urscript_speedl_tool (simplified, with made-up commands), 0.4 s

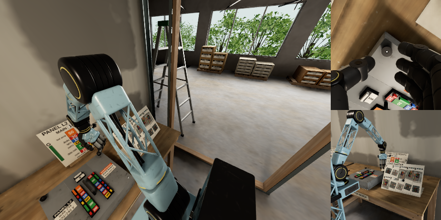R -497 669 495, 0 100 0, 100 0 2, 36, tips 0 -31 176, 30 28 178, 0 28 178, -30 29 178. Base. Camera 836, 0 56 83, 100 0 0

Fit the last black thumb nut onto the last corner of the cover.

speedl(in_tool([0.002, -0.001, -0.007, 0.00, 0.00, 0.00]), a=5)
rq_move(194)
set_thumb([0.000, 0.000, 0.000])
set_index([0.000, 0.003, 0.000])
set_middle([0.000, 0.000, 0.000])
set_ring([0.000, 0.003, 0.001])
set_base([0.000, 0.000, 0.000])
